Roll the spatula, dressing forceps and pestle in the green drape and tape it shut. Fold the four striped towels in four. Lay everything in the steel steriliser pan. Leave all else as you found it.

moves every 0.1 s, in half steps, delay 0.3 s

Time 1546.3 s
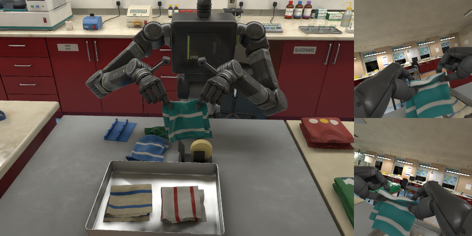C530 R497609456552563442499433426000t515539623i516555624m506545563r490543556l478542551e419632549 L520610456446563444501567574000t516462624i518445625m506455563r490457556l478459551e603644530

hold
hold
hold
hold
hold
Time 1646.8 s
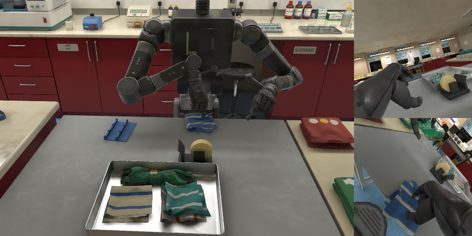C530 R530666548497600509529509405027t515518625i515576626m507543574r490541566l478539560e452637544 L573642499446560442501570571039t515490624i515416625m507457574r490460566l479461559e645649605

R504484489t500498500e507474481 L490516513497500498500
R504486489t500497500i500503500e506474482 L491514511497500501500
R503488490500502500500e505476484 L492512509
R502490492e504476486 L493508505
R501492494e503478488 L494506503498500499500
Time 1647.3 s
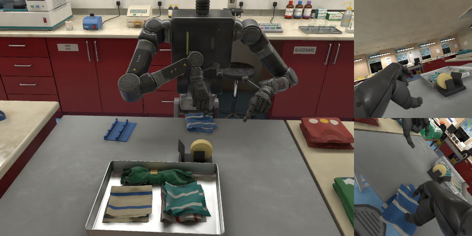C530 R531662546498600508527508404032t515514625i515579626m507543574r490541566l478539560e453632540 L571645501446560440501571570040t515491624i515416625m507457574r490460566l479461559e642651608

Re501486491 L496504502
hold
hold
hold
L498498499
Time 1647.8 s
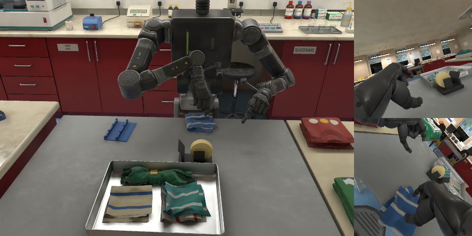C530 R532661545497600508526508404034t515513625i515581626m507543574r490541566l478539560e454627537 L570647503446559440501572569040t515491624i515416625m507457574r490460566l479461559e639653611

R498500499
R497500498
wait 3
B496500500
B485499500
B470498500
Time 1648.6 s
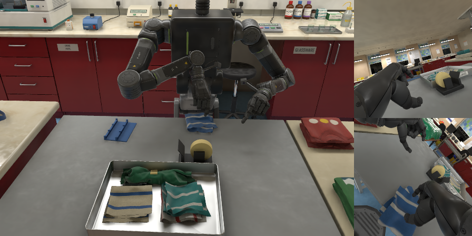C530 R531661544498600508526508404034t515513625i515581626m507543574r490541566l478539560e454627537 L570647503446559440501572569040t515491624i515416625m507457574r490460566l479461559e639653611

B457497500
B452497500
B452497500
B461498500
B474499500
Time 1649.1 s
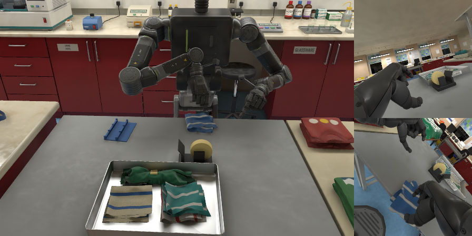C530 R531661558498600508526508404034t515513625i515581626m507543574r490541566l478539560e453627548 L569647517446559440501572569040t515491624i515416625m507457574r490460566l479461559e639653623

B490499500
hold
hold
hold
hold
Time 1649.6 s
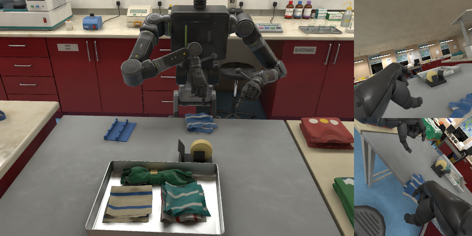C530 R530661573498600508526508404034t515513625i515581626m507543574r490541566l478539560e452627566 L569647531446559440501572569040t515491624i515416625m507457574r490460566l479461559e638653639

hold
hold
hold
Rt500501500i500499500 L498500499
R497506501501502498500 L497500505
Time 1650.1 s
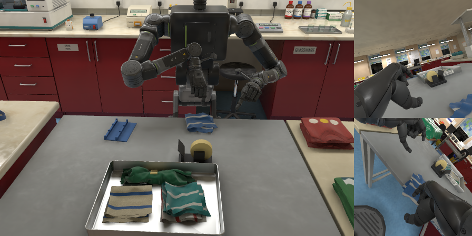C530 R530661573497600508526508404034t515513625i515581626m507543574r490541566l478539560e452627565 L569647531446559440501572569040t515491624i515416625m507457574r490460566l479461559e638653640

R496516502499502497500t500503500i500497500 L496498511498500499500
R494526503499504495500t500504500i500497500r500500499 L496500519496500500500
R491534504498506492500t501509499i501492499m500500497r500500497l500501498 L495502525t500501500i500499500
R488542505498508492500t500503500i500496500m499500500r500499500l501500500 L494504531496500500500
R487546506499510490500t500504499i500494499m499500500r500499500l501500500 L492504534496500500500
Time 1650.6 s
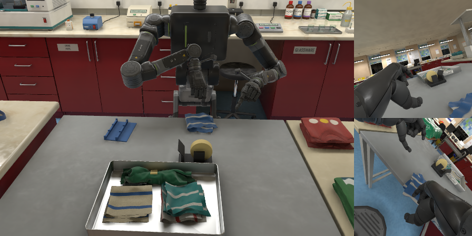C530 R530664573499600508525507403030t515516625i515578626m507543574r490541566l478539560e451629567 L569647533446558439501573568040t515491624i515416625m507457574r490460566l479461559e638653642

R485546505497512489500t499500500i500499500m500500502r500500501l500500501 L492508537493500500500
R484542504498510487500t500502500i500497500m500500501 L491508539493500500500
R480536502493508484500t501508499i501491499m500500498r500501498l500500498e453512533 L491510539493500500500
R476532502489506480500t500501500i500499500m500501500r500500501l501500500e443508539 L491510536493500500500
R472530505485504478500t500498500i499503500r500500501l500500501e435506548 L491510536493500500500
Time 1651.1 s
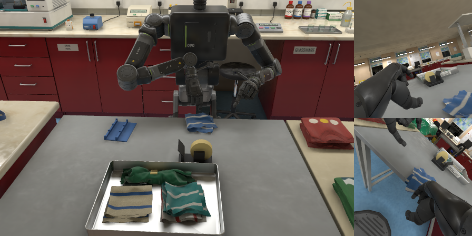C530 R528673575507600506518504402022t515521624i515572625m506543574r490540566l479539559e445634572 L567649541446555437501576565041t515492624i515415625m507457574r490460566l479461559e635654651

R468530507483504477500t499495501i499506501l500500501e432506558 L491510536493500500500
R468526507483504477500m500500501e433502561 L491512536493500500500
R467524504483504477500e436500560 L491516536493500500500
R471520502483504477500 L491518536493500500500
R473516503483504477500t500499500i500501500 L493518535491500499500
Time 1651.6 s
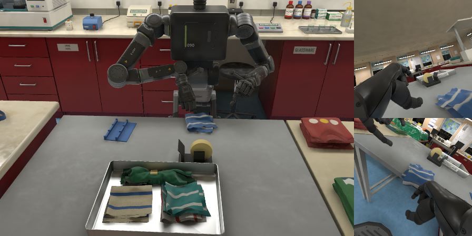C530 R522681575524597495513491401022t515521624i515573625m506544574r490540566l479539560e432636583 L565651550446551433501580560041t515492624i515415625m507457574r490460566l479461559e629653663

R480510502481502480500 L493518535491502499500
R483506502479500484500t500499500i500501500 L492520534491502499500
R488502500476500489500t500498500i500502500 L490524533493500500500
R490502501474500492500 L490522533492500502500
R491500499472500493500t501497500i500503500e496510523 L489524531491500499500
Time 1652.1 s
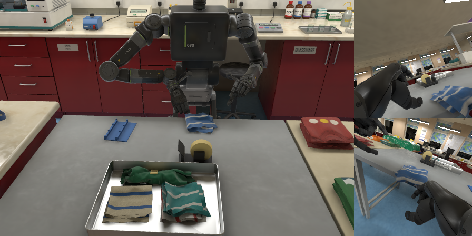C530 R517685576541589480508475404024t515520624i515574626m506544574r490540566l479539560e418636597 L563655559446546430501584554041t515492624i515415625m507457574r490460566l479461559e622651675

R491500499472500493500i500501500e496508519 L489524528491500499500
R492500498473500491500t500497500i500502500 L487524523491500499500
R494500499473500491500 L486524517492502502500
R495500497472500493500t500497500i500503500 L485526514493502500500
R497498498473500494500t500498500 L483528513493500500500
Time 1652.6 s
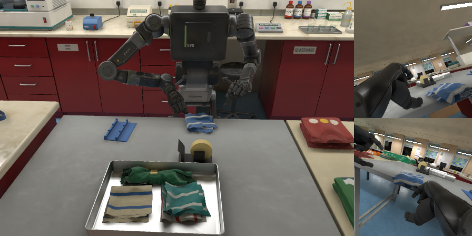C530 R514685576547579461505453412028t515517624i515577626m506544574r490540566l479539560e415638604 L561661567446541426501588548041t515492624i515415625m507457574r490460566l479461559e615649683

R498498496473500494500t500497500i500503500 L479528513491500499500
R497498498474500492500t500498500 L474530513491500499500
R499498497473500494500t500498500i500502500e513514501 L472530512493500500500
R501498498472500496500t500498500i500502500 L473530510493500500500
R502496497470502499500t500498500 L471528506493500500500
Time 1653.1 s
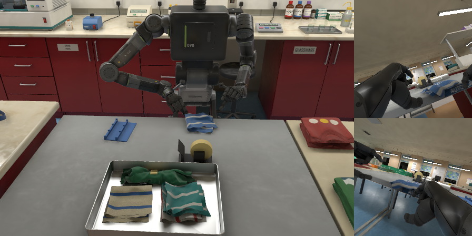C530 R513684575552565444502434425034t515513624i515580626m506544574r490540566l479539560e416641608 L556667571446535423501591541041t515492624i515415625m507457574r490460566l479461559e609650685

R502494497472502500500t500498500i500502500 L470526504493502500500e490514485
R503490495472502500500 L469522501493502500500e502516480
R505490496472500500500t500498500i500502500 L470520499e505516480
R507490495472500500500 L467518497496500500500e491516483
R507488495472502500500t500498500i500502500 L466514494
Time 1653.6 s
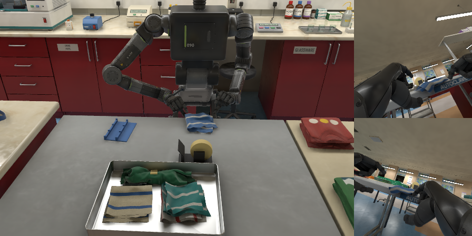C530 R513682574553549430500418443038t515510625i515583626m506544574r490540566l479539560e419644608 L549674574446530421501594535041t515492624i515415625m507457574r490460566l479461559e602653684

R507488495475502499500 L467510493497500501500
R506490497479502500500 L472508493
R505490496486500501500 L479506492498500499500
R505492496490500501500 L485504494
R503496495493500500500
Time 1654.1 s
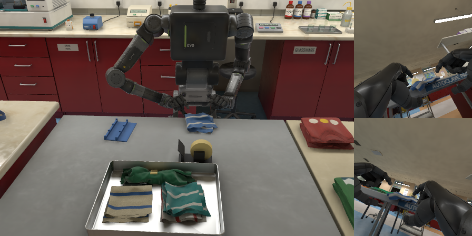C530 R515679573552531421499407463041t515508625i515586626m506544574r490540566l479539560e423648607 L541678573446527420500595532041t515492624i515415625m507457574r490460566l479461559e600657680

hold
hold
hold
hold
hold
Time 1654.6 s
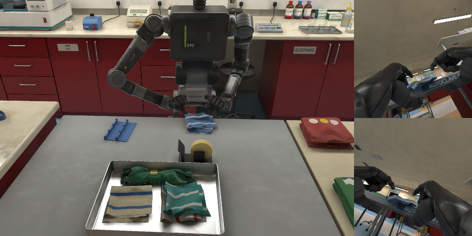C530 R515678572552526419499405469042t515508625i515586626m506544574r490540566l479539560e425649607 L538679572446527420501595531041t515492624i515415625m507457574r490460566l479461559e597658678

R504500498 L502500497
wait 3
R500498493 L500500493
R499496486i500501500 L499498486
R498496476t500505500i500496500m500500499r500500499 L497498477
R497496468t500501500i500499500m500500499r499500500 L495498469499500502500
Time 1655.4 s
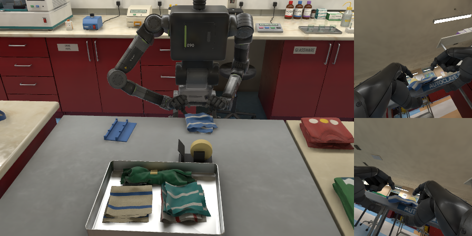C530 R516678572552526419499405469042t515508625i515586626m506544574r490540566l479539560e425649607 L538679572446527420501595531041t515492624i515415625m507457574r490460566l479461559e597658678

R498494460502500501500t500503500i500498500e498488480 L493498459t500495500i500505500r500500499
R497494452t500508499i500493499m500500498r500500498l500500498e500486477 L493498452502500501500t500498500i500502500r501500500
R498492451503500499500t500500499i500499500m500500501r501500500l501500500 L495498449t500497500i500503500
R499494453504502500500t500506500i500494500m500500499r500500499l501500499 L496496454504500500500t501492500i501508500m500500498r500499498l500500498
R499494469t500499500i500501500m500500501r500500501l500500501 L499496469t500501500i500501500m499500500r499500500l499500500
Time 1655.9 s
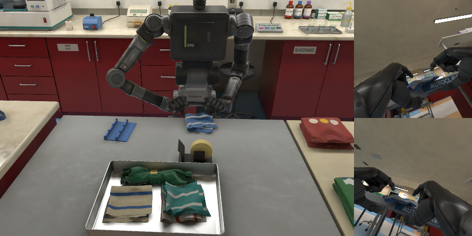C530 R515677564552526419500405469035t515513624i515582626m506544573r490540565l478539559e424647603 L537678564446526420500595531037t515489624i515418625m507457574r490460566l479461559e596662672

R499494486504500500500t500502501i500498500m500500501 L501494487504500500500t500495500i500506500r499500499l500500499
Rr500500501l500500501 L502494497504500500500t500499500i499500500m500500501r500500501l500500501
R501496498504500500500t500502500i500497500 L501492498504500500500t500496500i500505500
R501496498504500500500t500504499i500496499 L501492498504500500500t500499500i500501500
R502494497504500500500t501509499i501491499m500500497r500500498l500500498 L502492497t500497500i501504500
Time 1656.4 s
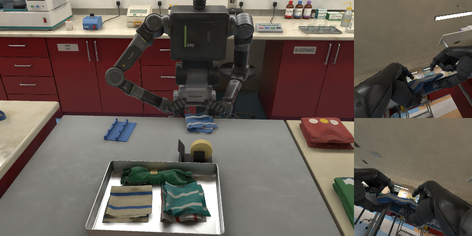C530 R515676558552529419499406466031t515515625i515579626m506544574r490540566l478539559e424645601 L536678557445528421500594533030t515485625i515423625m506457574r490460565l478461559e595664667

R502494497t500499500i500499500m500499500r500500501l501500500 L501492498503500499500t500491499i501509499m500500498r500500498l501500499
R501494498504500500500t500504500i500496500m500500499r500500499l500500499 L501492498505500499500t500496500i500503500m500500501r500501500l501500500
R501494498507500500500t500510499i500491499m500500498r500501498l500501498 L501492498507500500500t500496499i500504499m500500501r500501500
R501496498507500500500m500500497r500500497l501500497 L501490498507500500500t500492499i500508499m500500499r500500499l500500499
R500494496507500500500t501515497i502487497m500500497r500500497l501501497 L499492497507500500500t500501500i499500500m500500501r500499500l500500501
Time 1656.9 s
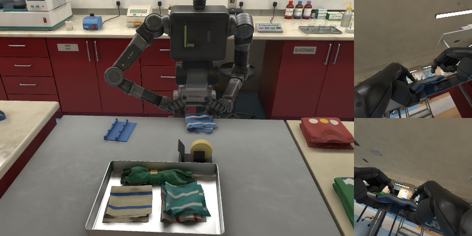C530 R515675558552531420500407463023t515520624i516573625m506543573r490540566l479539559e423644601 L536676557446531422500593536020t515478624i516430625m506457573r490460565l479461559e596664668

R500494496507500500500t500511498i501491498m500500497r500500497 L499492497509500501500t500496500i500504500m500500499r500499499l500500499
R501494494507500500500m500500497r500500497l500500498 L502492497509500501500t500501501i500497501m500500501r500500501l500500501
R501494494506500501500t498494502i498509503m500500505r500500505l500499504 L502492497507500500500t500498500i500503500
Rt497492502m500500503r500500503l500499502 Lt500501500i500498500
R501496494502502501500t497492501m500500503r500500502l500500502 L501496498503500499500
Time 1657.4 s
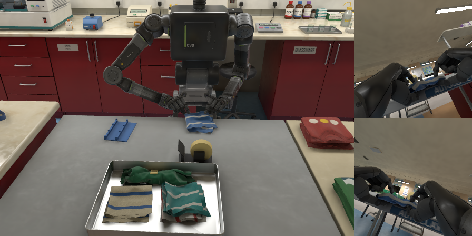C530 R515674558552537423499410457003t517533623i517557622m506543568r490540561l479540555e421643601 L536674557446536424500590543013t515474624i515434625m506457573r490460565l479461559e597663670

R500500496503500499500t498495500m500500502r500500502l500500502 L501498498502500501500
Rt498497500l500500502
R501500498500500500500
Rt499500500m500501501
Rt500502500
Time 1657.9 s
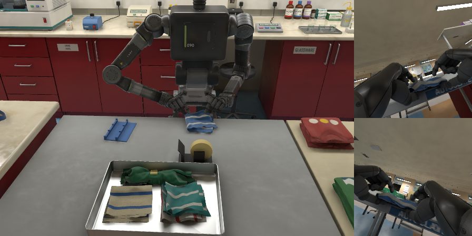C530 R515673557552539424499411454016t515524624i515567626m506543573r490540565l479539559e421642601 L537673557446538425501589545015t515474624i516432625m506457574r490460566l479461560e598663670

Rt501503500i500498500
R501500498503500499500t501508499i500494499m500500499r500500499l500500499 L500500500503500499500t500495499i500504499r500500499l500500499
Rt501513497i501489497m500500497r500500497l501500497 L500500500504500500500t500498500i500501500r500500501l501500500
R500500500504500500500t501518495i502484495m500500497 L500500500504498500500t500497501i500503501l501500500
Rt501514496i502490497m500500497r500500497l501501497 L501500498504498500500t500498501r500500501
R502500497504500500500t500512497i501493498m500500497r500500497l501500498 L501500498505500499500t500496500i500504500
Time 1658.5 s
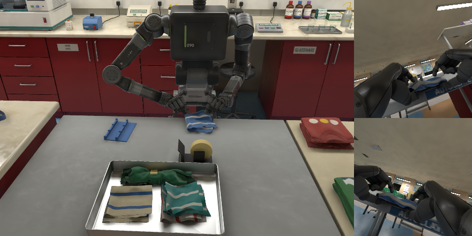C530 R515674557552539424499411454013t515526625i515563625m506544573r490540566l478539559e421642601 L536673557446539426501589546012t515472624i516434625m506457574r490460565l479461559e598663670

Rt500505499i500497499m500500497l500500498 Lt500495500i500506500
R501500498504500500500t500501501i500500501m500500497r500500497l500500498 L500500500503500499500t500496499i500505499r500500499
R500500500t500500501i500501501m500500497l500500498 L500502500503500499500t500490497i501511497m500500498r500500498l500500498
R499500502t500501500i500499500m500500497r500500497l500501498 L500502500t501484495i503516494m500500497r500500497
R502502501t500502500i500498500m500500497r499501498 L500502500502500501500t501485495i502514494m500500497r500500497l500500497
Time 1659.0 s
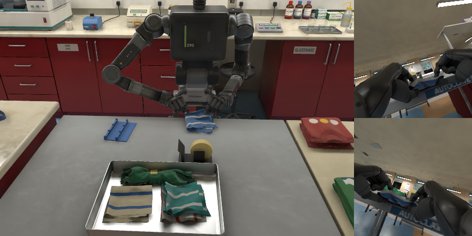C530 R515674558552542425499413451000t516538622i517554622m507544568r491540561l479539555e420642602 L536674557446542427501587549005t515468624i516439626m506457574r490460566l479461559e598662671

Rm500501498l500501499 Li502511496m500500497r500500497
Ri500497500r500501499l500501499 Lm500500497r500500497l501500498
Rt500504499r500502499 Lm500500497r500500497l501499498
Ri501496499 Lt501488496i502512495m500500497r500500497l500499498
Li502513495m500500497r500500497l500500498
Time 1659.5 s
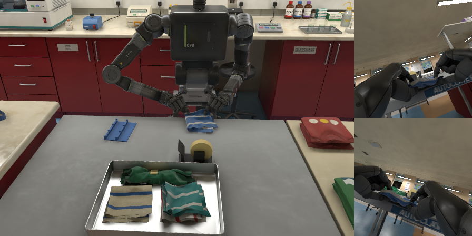C530 R515674558552542426499413450000t516537623i516555624m507544564r490541558l479541552e420642602 L536674558446543427501586550000t516461623i516445624m507457570r490460562l479461556e598662671

Rt500504499 Lt501487496m500500497l500500498
Lm500500497r499499498l500499498
Lm500499498
Rt500505499i500496499 Lt501486495i502514495m500499498l500499499
Lr500499499l500499499
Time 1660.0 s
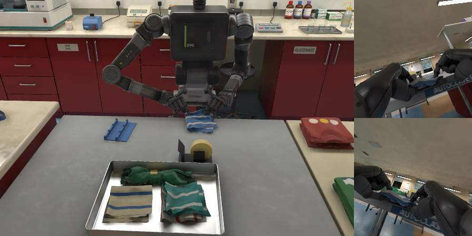C530 R515674558552542426499413450000t516537623i517554624m507545564r490542557l478541552e420642602 L536674558446543427501586550000t516461623i517445624m507456565r491460558l479460553e598662671

hold
R499494497i501495498 L502496497i503515494r500498499
R499490495t500505498 L501490494
R499482490503500499500 L503482490503500499500t501485495
R499476486e491482488 L503474488
R499468481504500500500 L504466481503500499500
R499462478504500500500 L501462478504500500500t501484494
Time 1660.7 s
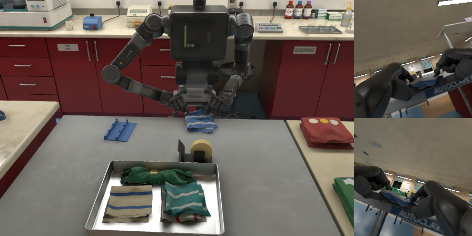C530 R515673558552542426499413450000t516538624i517554624m507545564r490542557l478541552e420642602 L536674557446543427501586550000t516462624i517446625m507455563r490458556l478458551e598662671

R498460476506500501500 L502460473504500500500
R497460473506500501500 L502460473506500501500
R498460471505500499500 L500460472507500500500
R499460469505500499500 L500462472507500500500
R499462469507500500500 L499462469505500499500
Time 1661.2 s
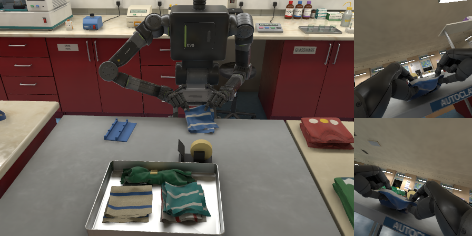C530 R514666554552545427499415447000t516538623i517554624m507545564r490542557l478541552e417637600 L537666553446545429501585553000t516461624i518446625m507455563r490458556l478458551e599663668

R500462468 L500462468504500500500
R500462468504500500500e492472482 L500462468504500500500
R499462469507500500500 L499462469506500501500
R499462469507500500500 L497462468507500500500
R497462468506500501500 L497462468507500500500
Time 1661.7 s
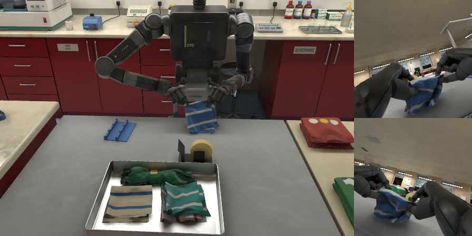C530 R514657547552549430499418443000t516538623i517554624m507545564r490542557l478541552e414631597 L536657546446549431501582557000t516461624i518446625m507455563r490458556l478458551e600666660

R497462468506500501500 L496462470
R496462470507500500500 L496462470506500501500
R495462472505500499500 L496462470507500500500
R494462471504500500500 L495462469507500500500
R492462470506500501500e491466488 L494462471505500499500e494506439
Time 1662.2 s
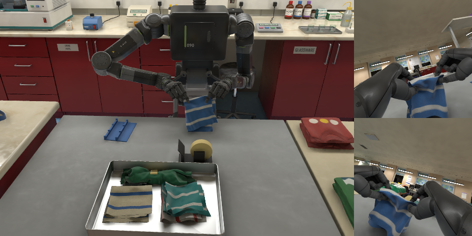C530 R513648539552552432499421438000t516538623i517554624m507545564r490542557l478541552e412624594 L536648539446552434501579561000t516461624i518446625m507455563r490457556l478458551e599670648

R492462470507500500500e492462486 L492462470504500500500e502502432
R492462470507500500500 L494464471506500501500e511498428
R493462468 L494464471507500500500e514494423
R492462470504500500500 L492464470505500499500e515490421
R492464470504500500500 L492464470504498500500e514486423
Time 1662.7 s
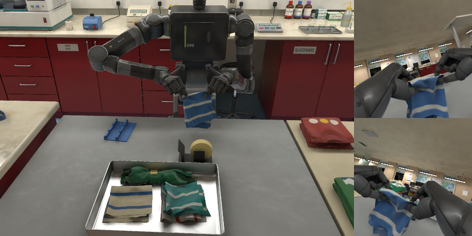C530 R512639532552556435499425434000t516538623i517554624m507545564r490542557l478541552e410617591 L534639532446556437501576565000t516461624i518446625m507455563r490457556l478458551e598671634

R492464470504500500500 L492464470504500500500
R489462471504500500500 L491462472504500500500
R489462471504500500500 L489462471504500500500e493482436
R489462471504500500500 L488462472e504476433
R489464471 L489464471503500499500e504474433
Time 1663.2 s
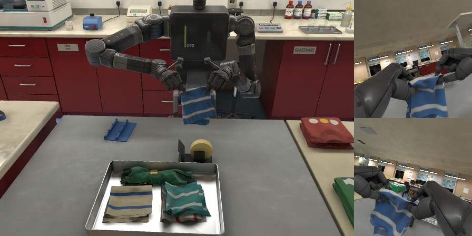C530 R510630525552558438499427431000t516538623i517554624m507545564r490542557l478541552e409609590 L532630525446559439501572569000t516461624i518446625m507455563r490457556l478458551e601669615

R489466471504500500500 L489466471504500500500e493476440
R487466470 L487466470504500500500e492474442
R486466469503502499500 L487466470503500499500e503468439
R486468469503502499500 L488470468503500499500e502468444
R488470468503500499500 L488472468e493470452
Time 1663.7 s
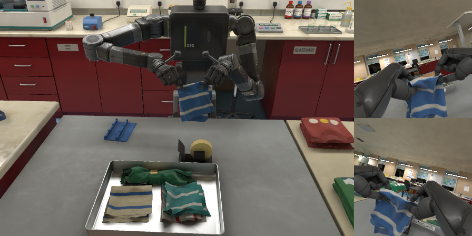C530 R507622518552561440499430429000t516538623i517554624m507545564r490542557l478541552e407602589 L528622517446561441501570571000t515461624i518446625m507455563r490457556l478458551e600664600

R487472467502500501500 L487472467502500501500e494470455
R485474466502500501500 L487474467502500501500e503464451
R486476464 L486476464e503464455
R486478464 L486478464502500501500e502462457
R487480467502500501500 L487478467e504462461
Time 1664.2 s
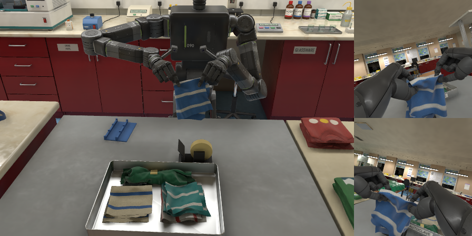C530 R503615509552562441499432427000t516538623i517554624m507545564r490542557l478541552e407597589 L525615509446562443501568573000t515461624i518446625m507455563r490457556l478458551e599656586

R488484472 L490482473e505468468
R491486479 L493486480500500500500
R495490485 L495490485
R498492492 L498494492
hold
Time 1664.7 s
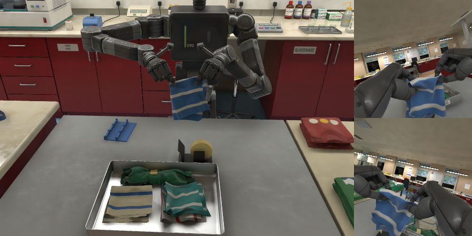C530 R499610500552563442499433426000t516538623i517554624m507545564r490542557l478541552e407592588 L521610500446563444501567574000t515461624i518446625m507455563r490457556l478458551e600647576

hold
hold
hold
hold
R502496504 L502496504
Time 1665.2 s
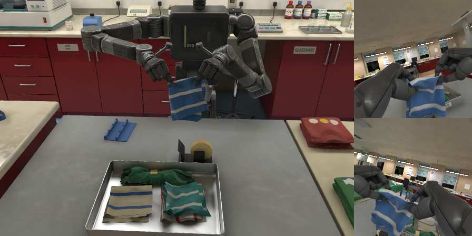C530 R498609498552563442499433426000t516538623i517554624m507545564r490542557l478541552e408592587 L520609498446563444501567574000t515461624i518446625m507455563r490457556l478458551e599646575

R503496506 L501496505
hold
hold
hold
hold
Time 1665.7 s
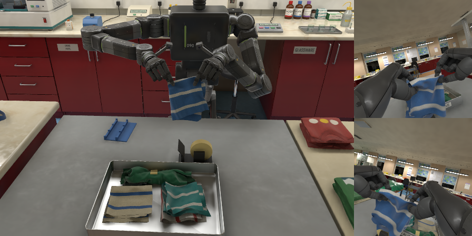C530 R498609499552563442499433426000t516538623i517554624m507545564r490542557l478541552e408592587 L520609498446563444501567574000t515461624i518446625m507455563r490457556l478458551e599646575

hold
hold
hold
hold
hold
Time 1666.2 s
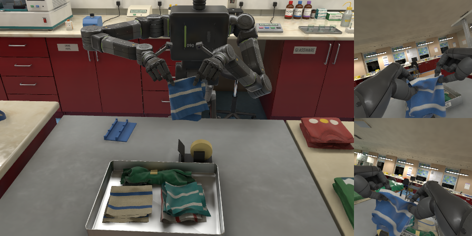C530 R498609499552563442499433426000t516538623i517554624m507545564r490542557l478541552e408592588 L520609498446563444501567574000t515461624i518446625m507455563r490457556l478458551e599646575

hold
hold
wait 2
Le511490493
Le536468482
Le558448471
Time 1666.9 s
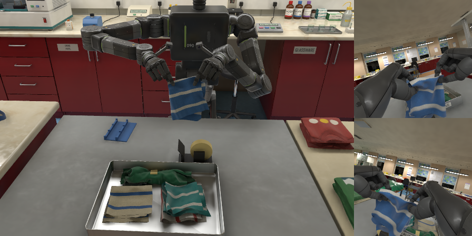C530 R498609499552563442499433426000t516538623i517554624m507545564r490542557l478541552e408592588 L520609498446563444501567574000t515461624i518446625m507455563r490457556l478458551e599646575

Le565434468
Le561428470
Le554424474
Le549420475
Le539420476
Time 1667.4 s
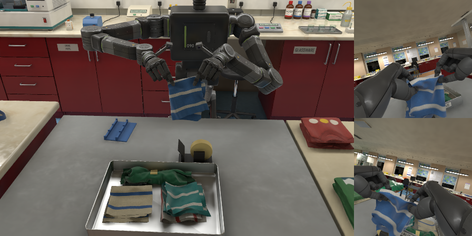C530 R498609499552563442499433426000t516538623i517554624m507545564r490542557l478541552e408592587 L520609498446563444501567574000t515461624i518446625m507455563r490457556l478458551e608638570

Le535418479
L503498502e528428484
Le517454491
hold
hold
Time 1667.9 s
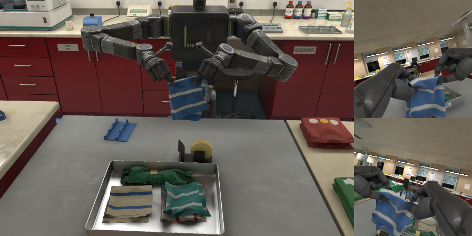C530 R498609499552563442499433426000t516538623i517554624m507545564r490542557l478541552e408592588 L520609498446563443501567574000t515461624i518446625m507455563r490457556l478458551e620619564

L501498503501500498500
hold
hold
hold
hold
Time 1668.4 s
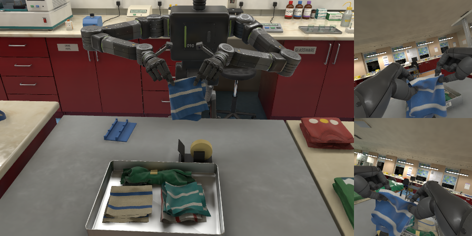C530 R498609499552563442499433426000t516538623i517554624m507545564r490542557l478541552e408592588 L520609498447563444501567574000t515461624i518446625m507455563r490457556l478458551e622613563

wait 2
B504496500
B510487500
B518477500
R491502495501500498500 B526468501
B532461501
B536455500
